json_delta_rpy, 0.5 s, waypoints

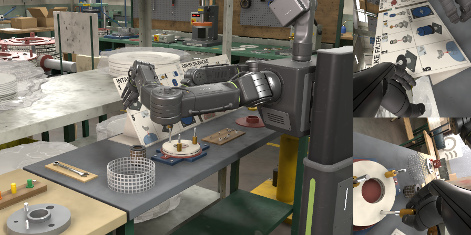R 431 265 116, 36 24 -90, -55 83 0, 11, tips 13 27 104, 17 50 105, 3 50 105, -10 45 103, -23 46 91. L 533 398 181, 41 38 -83, -67 74 0, 36, tips 13 -15 104, 18 -64 106, 3 -64 105, -10 -64 102, -23 -66 92. Base. Camera -868 1276 614, 75 -60 -28, -62 -78 1

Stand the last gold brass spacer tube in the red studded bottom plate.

{"right": {"position": {"x": -0.3, "y": 0.6, "z": -19.7}, "grip": 0.00, "thumb": {"thumb_x": 0.9, "thumb_y": 8.8, "thumb_z": -3.2}, "index": {"index_x": -0.3, "index_y": -5.2, "index_z": -1.8}, "middle": {"middle_x": 0.5, "middle_y": -4.2, "middle_z": -1.5}, "ring": {"ring_x": 0.0, "ring_y": 0.6, "ring_z": 0.0}, "little": {"little_x": 0.0, "little_y": 0.6, "little_z": 0.0}}, "left": {"position": {"x": 0.2, "y": 0.1, "z": 0.1}, "index": {"index_x": 0.0, "index_y": 0.7, "index_z": 0.2}, "ring": {"ring_x": 0.0, "ring_y": 0.1, "ring_z": 0.0}, "little": {"little_x": 0.0, "little_y": 0.1, "little_z": 0.0}}, "base": {"forward": 0.2, "left": 0.1, "turn_left": 0.0}}
